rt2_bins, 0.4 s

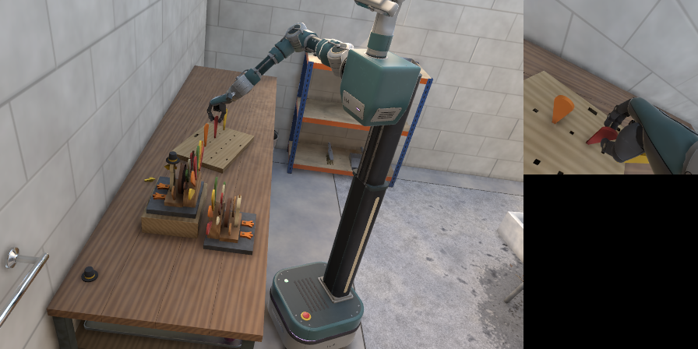R 412 -562 124, 3 -3 -100, 73 -68 4, 20, tips 15 30 124, 24 65 125, 6 65 125, -10 40 66, -21 39 59. Base. Camera 948 1086 960, -37 -75 -54, -92 37 13

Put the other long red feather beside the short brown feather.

0 128 128 127 128 128 128 219 128 128 129 128 126 129 128 125 129 128 128 129 128 128 128 128 128 128
